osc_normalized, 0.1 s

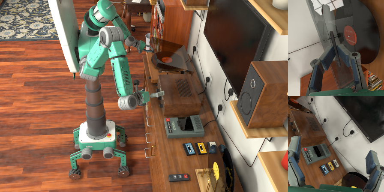R 385 -511 551, 70 67 -26, 71 -60 37, 116. L 502 450 216, 90 0 -44, -44 0 -90, 7. Base. Camera 185 -1686 1555, 9 75 -66, 100 -9 4

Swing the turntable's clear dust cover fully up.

[0.000, 0.000, 0.000, 0.000, 0.000, 0.000, -1.00, 0.068, -0.001, 0.114, -0.001, 0.054, -0.001, 1.00, 0.000, 0.000, 0.000]
